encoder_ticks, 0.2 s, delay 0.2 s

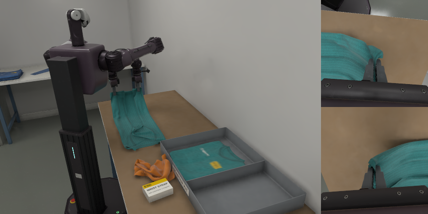R joints 102 35 -115 99 -68 6 26, 493 -152 965, 4 3 -100, -79 -61 -5, 5. L joints 102 8 -111 109 -70 4 136, 372 -9 965, 3 3 -100, 79 61 5, 4. Torso joints 795. Base. Camera -1225 -989 1645, 85 33 -40, 34 -94 -5
3210,2444,738,3178,1273,2111,2348,5,3211,2144,787,3284,1248,2090,3597,4,795,0,0,2048

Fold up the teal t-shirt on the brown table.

3213,2452,739,3191,1273,2106,2352,0,3212,2141,790,3290,1244,2088,3606,0,795,-19,-14,2048
